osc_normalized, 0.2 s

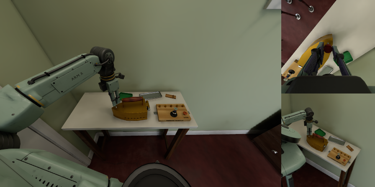R 527 307 141, 0 0 -100, 39 92 0, 26. Base. Camera 234 31 521, 70 28 -66, 37 -93 0

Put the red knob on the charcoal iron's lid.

[0.006, 0.002, -0.025, 0.000, 0.000, 0.000, 0.64, 0.000, 0.000, 0.000]
